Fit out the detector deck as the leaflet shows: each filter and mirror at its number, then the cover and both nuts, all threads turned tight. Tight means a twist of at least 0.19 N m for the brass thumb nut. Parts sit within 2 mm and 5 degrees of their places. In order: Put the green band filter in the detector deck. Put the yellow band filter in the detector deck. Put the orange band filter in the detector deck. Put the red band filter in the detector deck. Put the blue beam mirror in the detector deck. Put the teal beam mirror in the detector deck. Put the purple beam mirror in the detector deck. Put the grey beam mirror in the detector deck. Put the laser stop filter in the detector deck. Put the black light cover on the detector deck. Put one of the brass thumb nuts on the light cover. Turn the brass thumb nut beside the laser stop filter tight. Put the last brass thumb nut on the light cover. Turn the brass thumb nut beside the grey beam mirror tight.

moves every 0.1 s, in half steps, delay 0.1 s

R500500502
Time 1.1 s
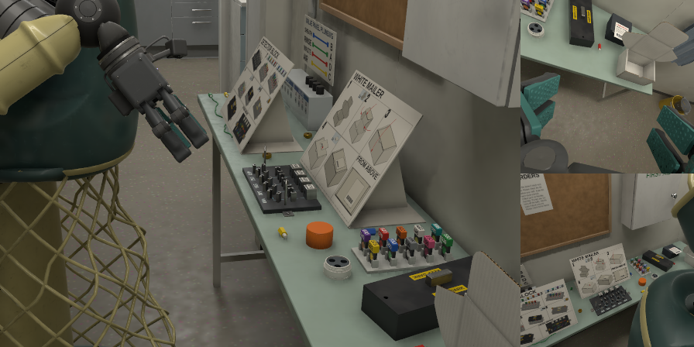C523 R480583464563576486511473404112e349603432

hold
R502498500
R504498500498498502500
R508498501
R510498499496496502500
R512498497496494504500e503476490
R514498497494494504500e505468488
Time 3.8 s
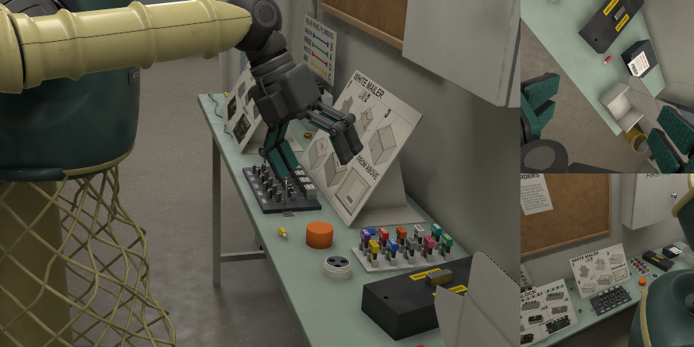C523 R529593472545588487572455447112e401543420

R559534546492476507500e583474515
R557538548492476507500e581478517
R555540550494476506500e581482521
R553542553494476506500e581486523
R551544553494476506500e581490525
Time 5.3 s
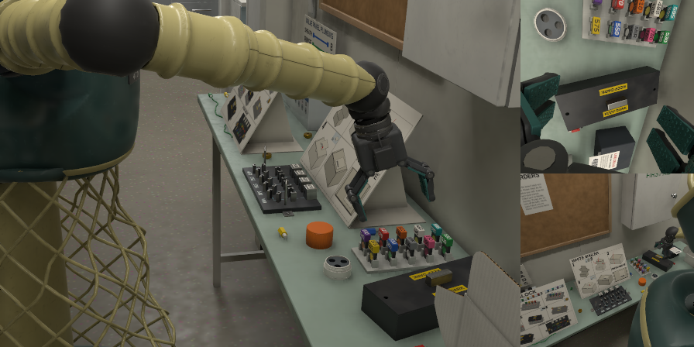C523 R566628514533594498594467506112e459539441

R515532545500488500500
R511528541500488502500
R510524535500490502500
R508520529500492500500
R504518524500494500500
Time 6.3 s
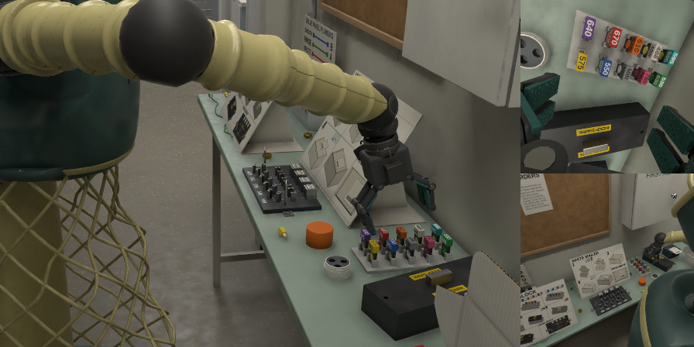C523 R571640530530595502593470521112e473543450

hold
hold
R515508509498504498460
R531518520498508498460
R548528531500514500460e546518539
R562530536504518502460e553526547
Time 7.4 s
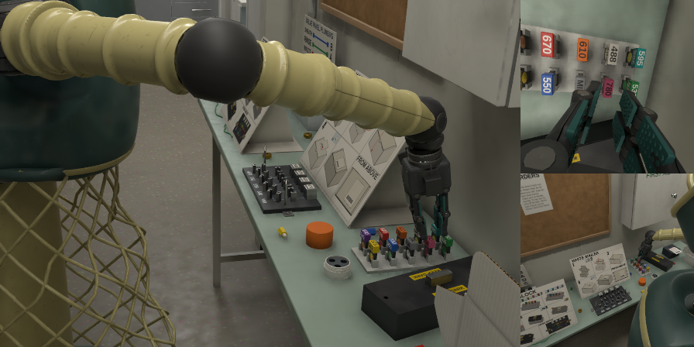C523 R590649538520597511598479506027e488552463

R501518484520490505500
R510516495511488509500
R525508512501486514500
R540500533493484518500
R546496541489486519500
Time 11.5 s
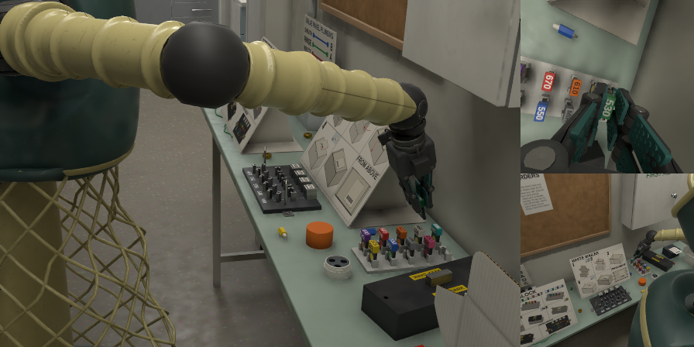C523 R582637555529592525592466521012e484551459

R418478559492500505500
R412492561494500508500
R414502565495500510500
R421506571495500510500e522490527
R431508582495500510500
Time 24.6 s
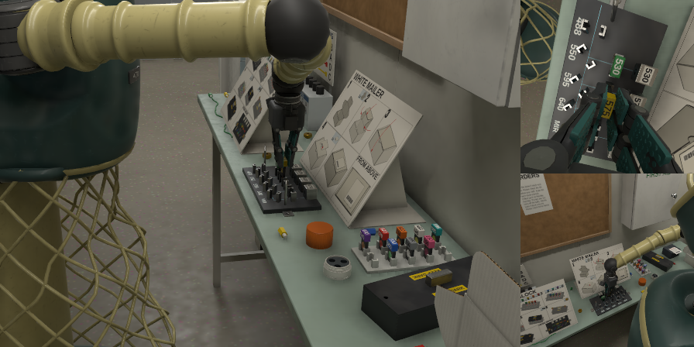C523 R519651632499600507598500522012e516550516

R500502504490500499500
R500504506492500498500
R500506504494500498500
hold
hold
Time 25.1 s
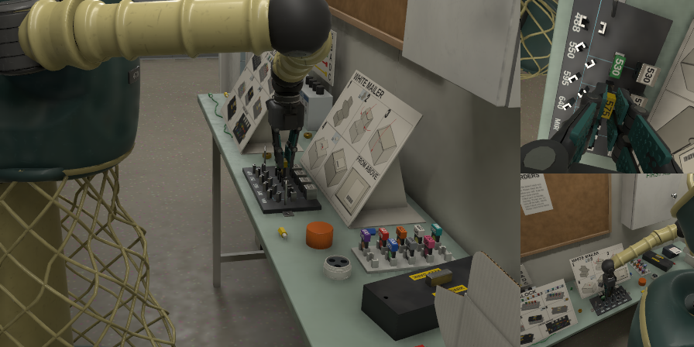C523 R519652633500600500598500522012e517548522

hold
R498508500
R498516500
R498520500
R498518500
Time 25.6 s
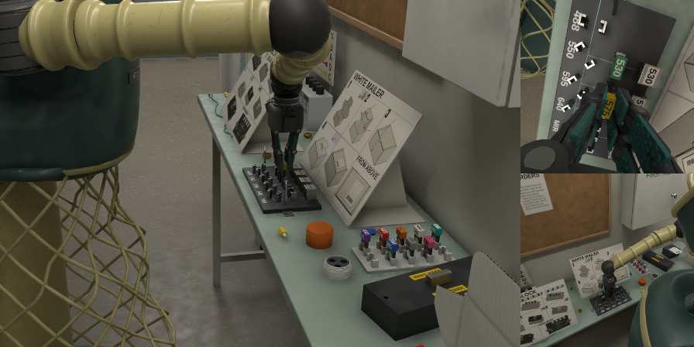C523 R519654633500600500598500522012e518550522

R498512500
R500508500500500502510
R500504500498500502508
R500498500
R500496500500500500500
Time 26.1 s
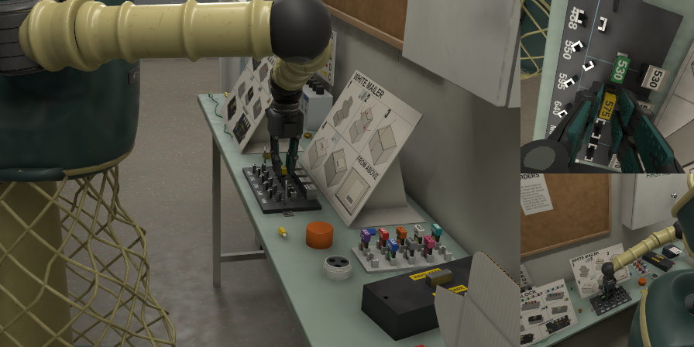C523 R519657633500600500598500522022e518551523

R498496500
R500486500e499496492
R502472498e497488488
R509468489500500498500e493482478
R516470475502500498500
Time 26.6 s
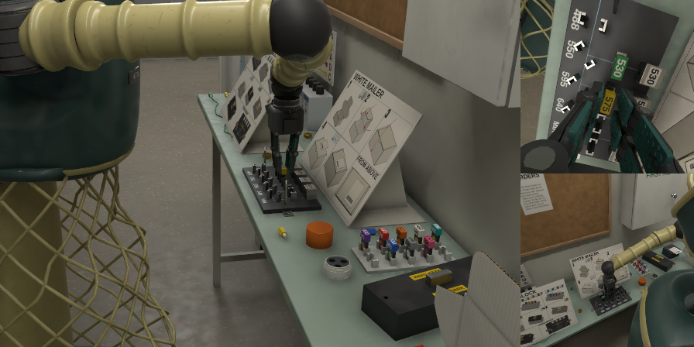C523 R519652632500600500598500522020e517548520

R529478450502500496500
R543484429504500494507
R549490419504498494500
R551490415502500494500
R551490415502500494500
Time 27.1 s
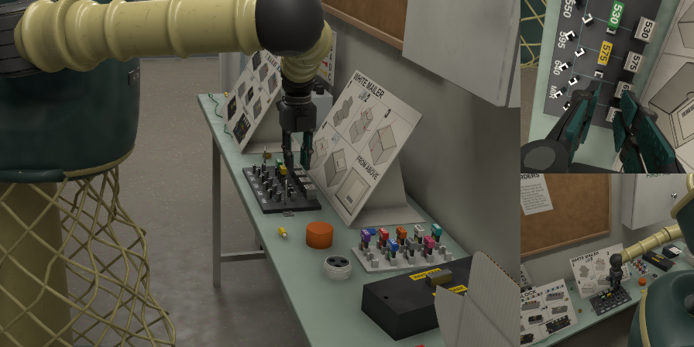C523 R529648615505600503597495523027e510544501

R551490415502500494500
R550494413500500494500
R550494411e466500434
R550494413498500496500e466506436
R550496413e466502442
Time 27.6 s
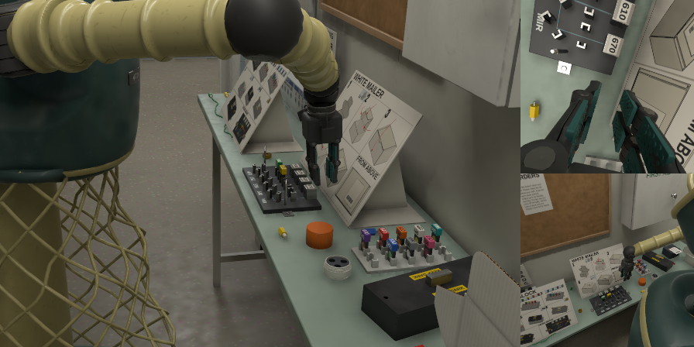C523 R543645591509599504597490522027e500543481

R550498413498502502500
R553498415
R559506422498500504500
R567512426496500506500
R574518437496500506500
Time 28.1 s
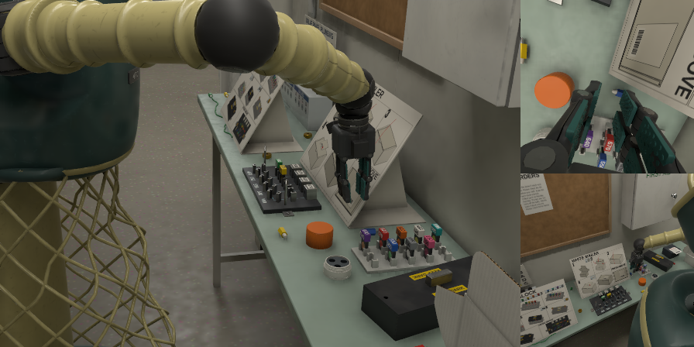C523 R558646567507600503597492522027e494545471

R578520445496500506500
R573520452498502506500
R563520462498500506500
R542522475498500504500
R523518485498500502500
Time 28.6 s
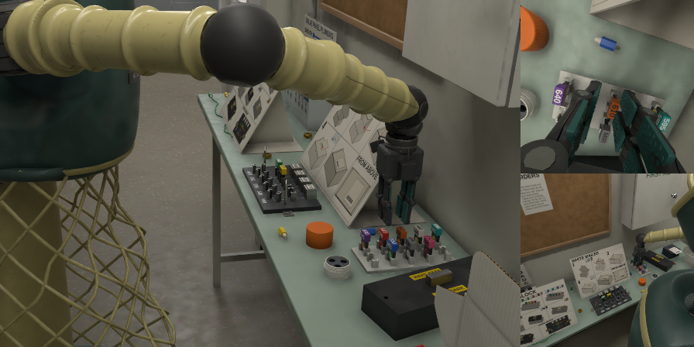C523 R577652553500600501598500522027e497551475

R508510495
hold
hold
hold
hold
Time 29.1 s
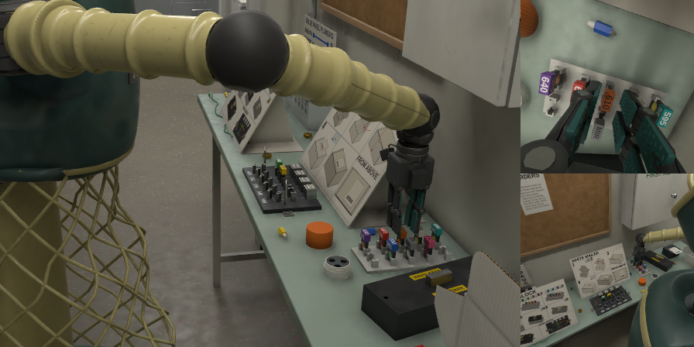C523 R579653552500600500598500522027e498551475

hold
R500498502
hold
R500500502
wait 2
R500506500
R500512502e500516498
R498516502e502516500
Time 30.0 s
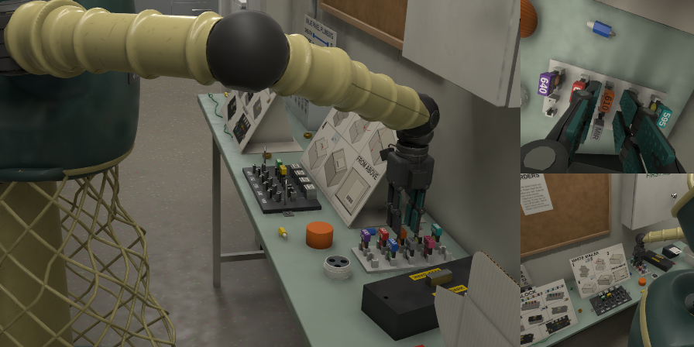C523 R579654552500600500598500522027e498553475

R498516500
R500512500
R500508500
hold
hold
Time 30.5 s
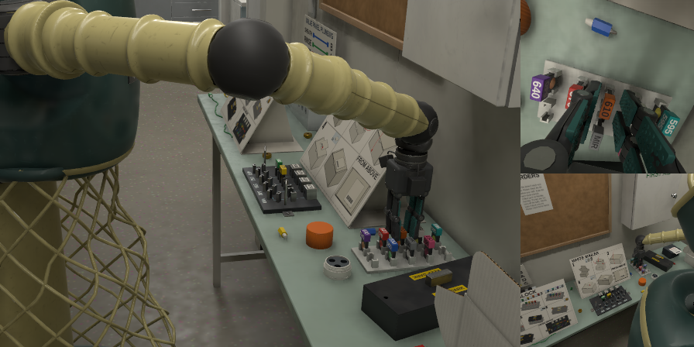C523 R579658552500600500598500522027e498555476

R500500502500500500473
hold
hold
hold
hold
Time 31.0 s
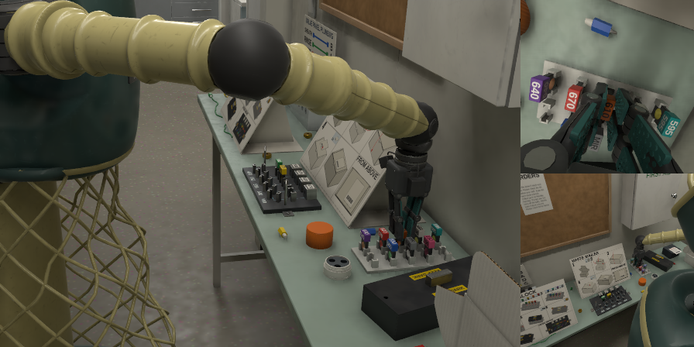C523 R579658552500600500598500522012e498555476

hold
R500484500
R498468502
R494462506500500498500
R485466513500500496500
R466474528502500494500
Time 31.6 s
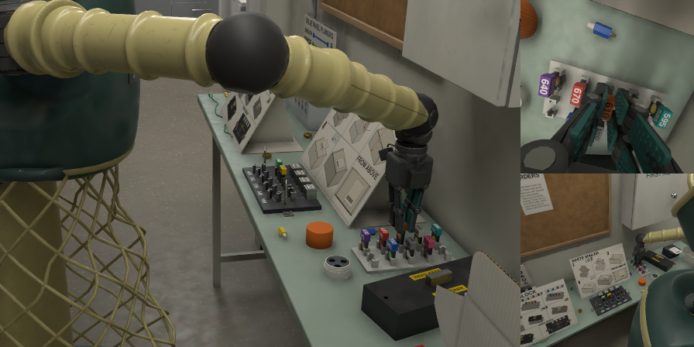C523 R578653553501600500598499522012e498551475

R447482543502500492500
R429480554503498490500
R418476559501498490500
R418478565501500492500e496478500
R421484573502500496500e505490510
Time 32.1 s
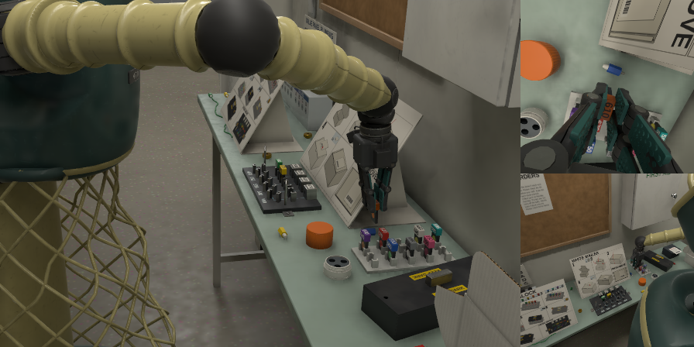C523 R561645566511599501597489523012e494543472

R429492582502498498500
R436496588502498498500
R440500592502500500500
R442502593500500504500
R440502592499500508500
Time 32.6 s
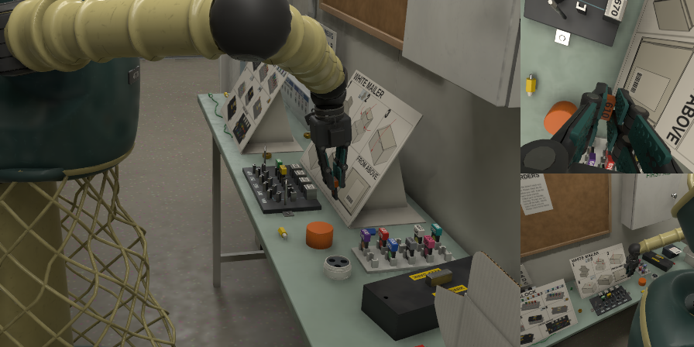C523 R542644590512599503596487523012e502541485

R440502592499500508500e538508570
R440502592499502510500e537514576
R440502590497502512500e535510578
R449506577497500510500
R458508564497500510500
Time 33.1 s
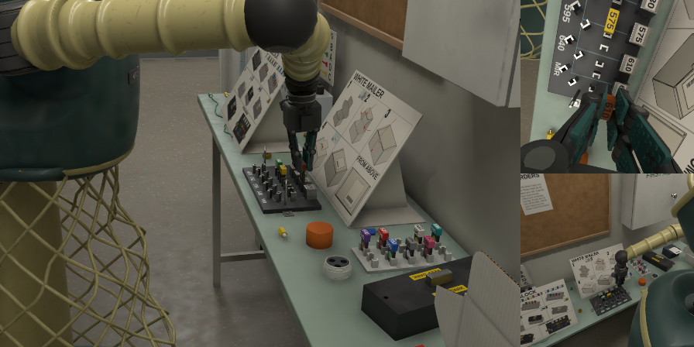C523 R527645613505600501597495522012e510542502

R474516538
R489520515
R496514504
hold
hold
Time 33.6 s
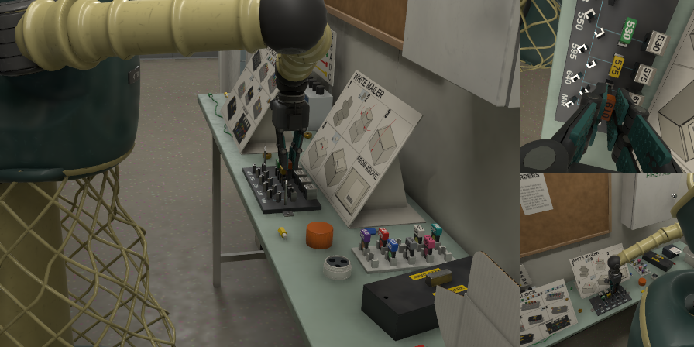C523 R521649622500600500598500522012e514545511

R500500500
hold
hold
hold
R500500498
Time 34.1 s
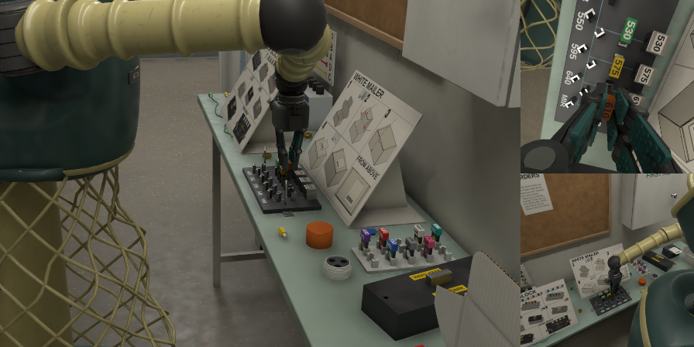C523 R521649622500600500598500522012e514545511

hold
hold
hold
R502506498508502502500
R504512496516502505500
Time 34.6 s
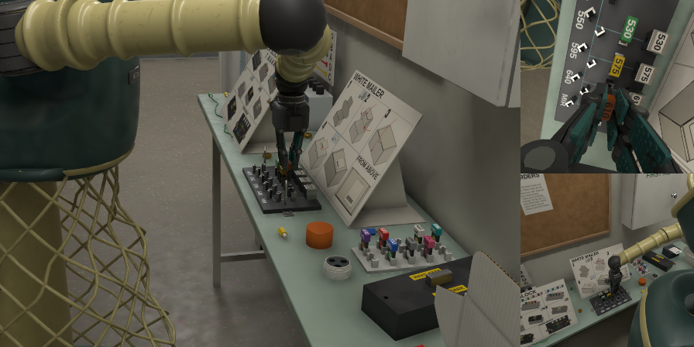C523 R521649622500600502598500522012e514546509

R504512496514500503500
R500508498
R494504502
R492504501
R496504498496500502500
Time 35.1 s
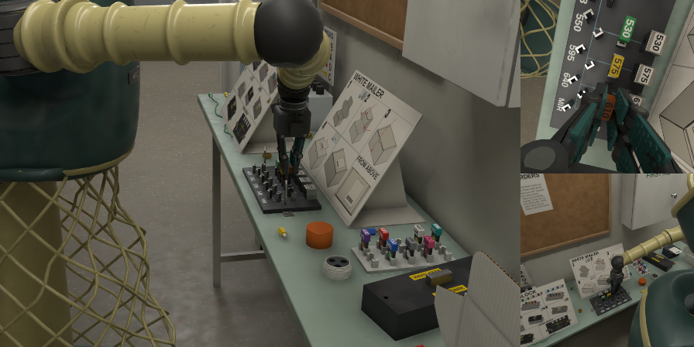C523 R521651621499600508598500522012e513550505

R500502496494500500500
R500502500492500499500
R502502504490500497500
R500504504492500498500
R500506502494500498500
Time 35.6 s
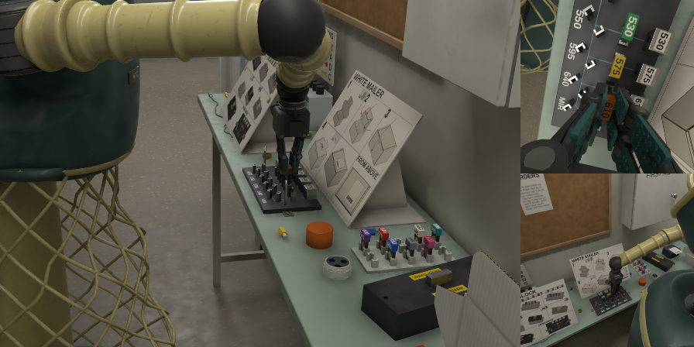C523 R521652622499600502598500522012e514548509

hold
R500500500
hold
hold
R500508500
R498516500
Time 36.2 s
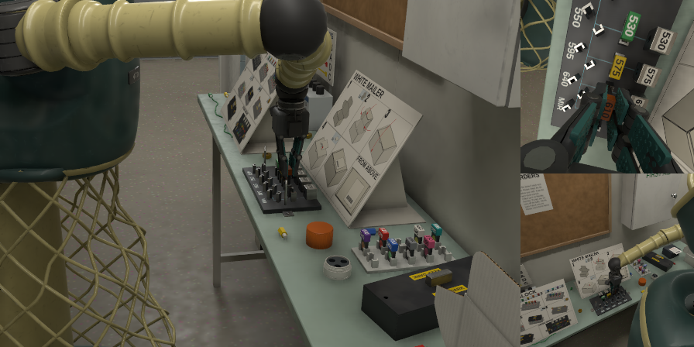C523 R521653622500600500598500522012e515548511

R498520500
R500516500
R500512500
R500508500500500500510
R500504500500500500508
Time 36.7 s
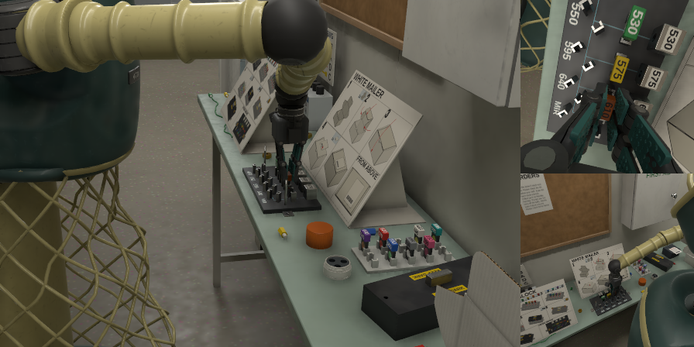C523 R521657622500600500598500522012e515550512

hold
R500498502
R500496502
R498482502
R500470498
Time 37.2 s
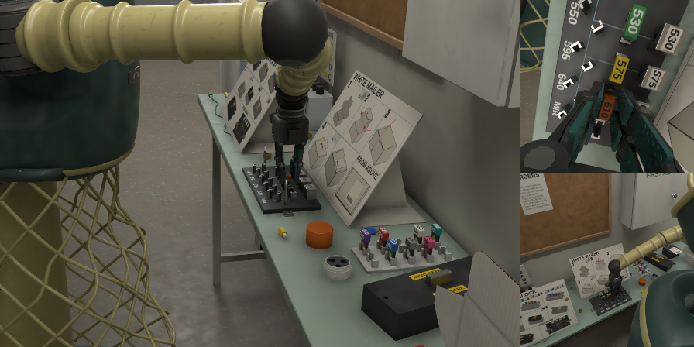C523 R521657622500600500598500522020e515550512

R509466487e491482477
R520468471500500498507e488486467
R533478448502500494500
R547486427504498492500
R555492413504498492500
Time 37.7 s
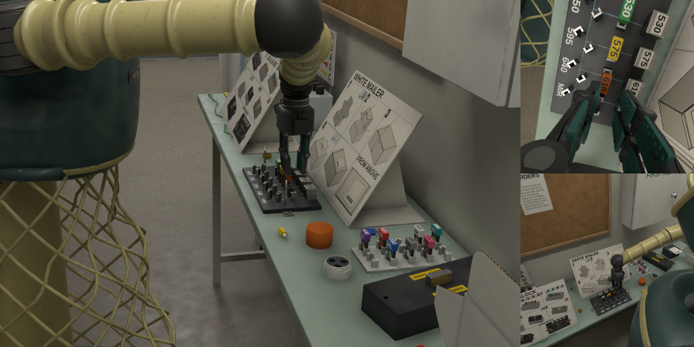C523 R527649613503600502598497522027e510545500

R558492409505500490500
R558494409502500492500
R558496409500500494500e460500427
R556498409e462502435
R554500407498502498500e465502446
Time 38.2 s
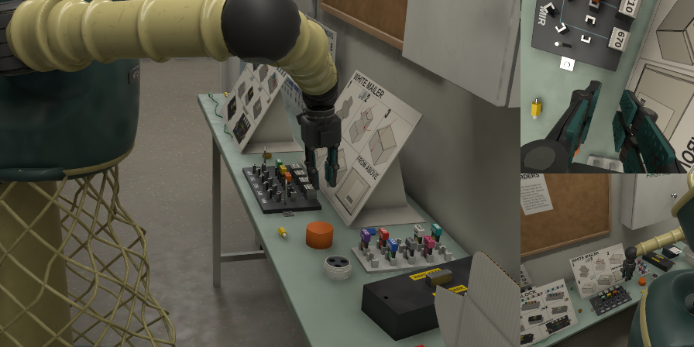C523 R541647590510599505597490522027e501544482

R556502409496502502500e469504452
R558504409496500504500
R562508414496500506500
R565512418496502508500
R561514426495502510500
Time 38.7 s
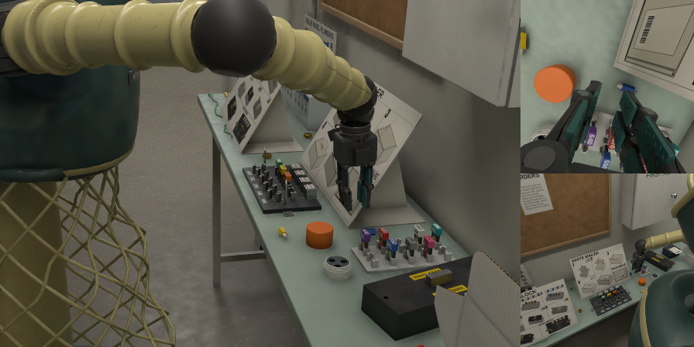C523 R557648565507600502597493522027e493545470

R554516437497500510500
R537518456498500506500
R520520475498500502500
R507512490
hold
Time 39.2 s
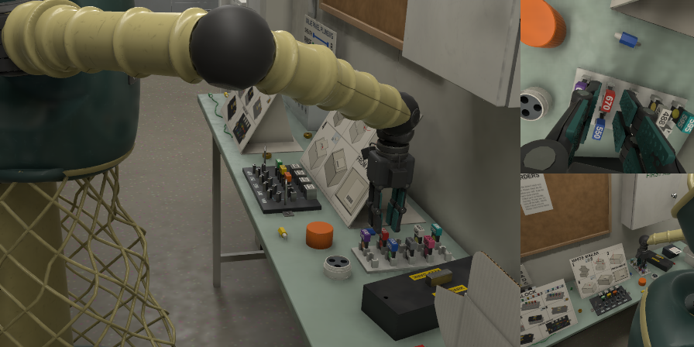C523 R569654549500600500598500522027e493550469

hold
R500500502
hold
hold
hold
R500498502
